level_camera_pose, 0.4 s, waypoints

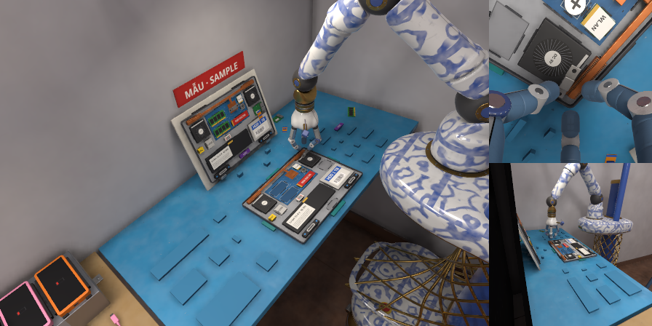R 124 717 862, 0 100 0, -81 0 59, 25, tips 0 -20 147, 18 10 146, -18 10 147. Base. Camera 775, -8 67 74, 99 12 0
R531679465500600500419500559025t500500500i500500500m500500500 B500500500

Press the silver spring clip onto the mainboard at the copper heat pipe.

R531685466500600500419500559025
